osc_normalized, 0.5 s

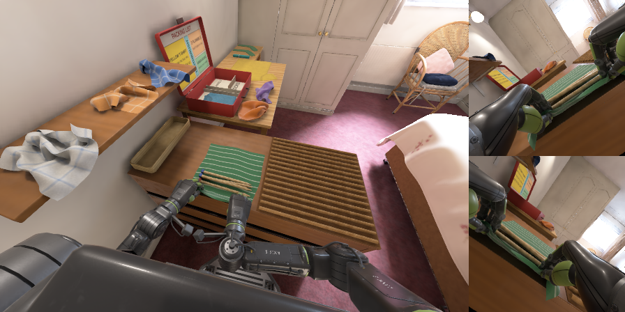R 353 65 720, 54 5 -84, 84 0 54, 0, tips 14 44 125, 26 50 126, 3 51 126, -12 47 122, -28 49 109. L 369 224 720, 52 -15 -84, -83 16 -54, 0, tips 16 -45 122, 22 -56 125, 3 -53 124, -13 -50 122, -28 -52 109. Base. Head 12 50. Camera 95 17 1315, 63 13 -77, 21 -98 0

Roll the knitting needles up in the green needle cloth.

[0.048, -0.006, 0.091, -0.008, 0.153, 0.001, 1.00, -0.011, -0.071, 0.035, 0.004, 0.034, 0.015, -0.002, 0.016, 0.011, 0.000, 0.000, 0.000, 0.000, 0.000, 0.000, 0.040, 0.001, 0.089, 0.018, 0.155, 0.001, 1.00, 0.000, 0.000, 0.000, 0.000, 0.000, 0.000, 0.000, 0.000, 0.000, 0.000, 0.000, 0.000, 0.000, 0.000, 0.000, 0.000, 0.000, 0.000, 0.000, 0.000]
